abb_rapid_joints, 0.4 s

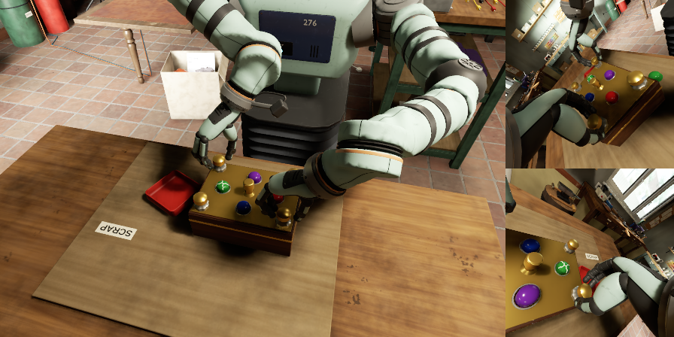R joints 133 37 -114 103 122 -96 163, 506 -76 116, 0 1 -100, 66 -75 0, 27, tips 13 19 104, 20 59 105, 6 60 106. L joints 91 39 -60 58 142 -94 -30, 605 76 117, 0 0 -100, 6 100 0, 28, tips 13 -19 105, 20 -60 105, 6 -60 105. Torso joints 210. Base. Camera 946 119 558, -68 -20 -70, -26 97 -2
T_ROB_R: MoveAbsJ [132.7,36.7,-113.9,103.1,121.9,-95.9,162.6], vmax, fine, tool0;
T_ROB_R: g_MoveTo 27.5;
T_ROB_R: Set_thumb [12.9,19.2,104.2];
T_ROB_R: Set_index [20.2,59.0,105.2];
T_ROB_R: Set_middle [5.6,59.5,105.6];
T_ROB_L: MoveAbsJ [91.3,39.3,-60.0,57.6,141.9,-93.6,-29.8], vmax, fine, tool0;
T_ROB_L: g_MoveTo 28.1;
T_ROB_L: Set_thumb [12.7,-19.1,104.5];
T_ROB_L: Set_index [20.4,-59.8,105.4];
T_ROB_L: Set_middle [5.6,-59.9,104.7];
Set_torso [210.2];
Set_base [0.0,0.0,0.0];

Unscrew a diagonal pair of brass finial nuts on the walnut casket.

T_ROB_R: MoveAbsJ [134.0,33.8,-115.8,99.8,127.7,-97.9,166.7], vmax, fine, tool0;
T_ROB_R: g_MoveTo 27.3;
T_ROB_R: Set_thumb [13.0,19.0,104.2];
T_ROB_R: Set_index [20.2,59.1,105.2];
T_ROB_R: Set_middle [5.6,59.6,105.6];
T_ROB_L: MoveAbsJ [92.0,36.9,-59.2,52.9,145.3,-99.6,-34.8], vmax, fine, tool0;
T_ROB_L: Set_thumb [12.5,-19.2,104.5];
T_ROB_L: Set_index [20.3,-60.1,105.1];
T_ROB_L: Set_middle [5.6,-60.0,104.6];
Set_base [0.1,0.2,0.0];
